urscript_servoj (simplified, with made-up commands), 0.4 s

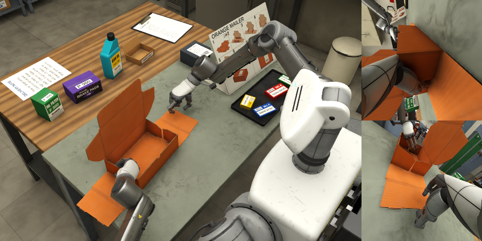R joints 81 58 -127 76 16 35 60, 678 -275 21, 5 13 -99, 32 94 14, 28, tips 15 20 122, 17 81 123, 7 47 81, -11 43 71. L joints 29 46 -59 115 6 -39 -12, 627 125 27, 76 11 -64, -15 99 0, 0, tips 17 -42 133, 25 -55 136, 5 -55 134, -12 -54 131. Torso joints 711. Base. Camera -33 510 1087, 46 -51 -73, -75 -66 -1
right: servoj([1.4059, 1.0157, -2.2185, 1.3180, 0.2878, 0.6073, 1.0433])
right: rq_move(186)
right: set_thumb([0.015, 0.020, 0.122])
right: set_index([0.017, 0.081, 0.123])
right: set_middle([0.007, 0.047, 0.081])
right: set_ring([-0.011, 0.043, 0.071])
left: servoj([0.5037, 0.8110, -1.0284, 2.0038, 0.1025, -0.6777, -0.2140])
left: rq_move(255)
left: set_thumb([0.017, -0.042, 0.133])
left: set_index([0.025, -0.055, 0.136])
left: set_middle([0.005, -0.055, 0.134])
left: set_ring([-0.012, -0.054, 0.131])
set_torso([0.711])
set_base([0.000, 0.000, 0.0000])

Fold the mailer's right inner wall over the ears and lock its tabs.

right: servoj([1.3705, 1.0315, -2.1921, 1.3531, 0.2928, 0.5609, 1.0205])
left: servoj([0.4790, 0.7940, -1.0243, 1.9697, 0.0685, -0.6507, -0.2195])
left: set_thumb([0.023, -0.084, 0.110])
left: set_index([0.018, -0.028, 0.121])
left: set_middle([0.005, -0.045, 0.128])
left: set_ring([-0.011, -0.050, 0.128])
set_torso([0.710])
set_base([0.000, 0.000, 0.0003])
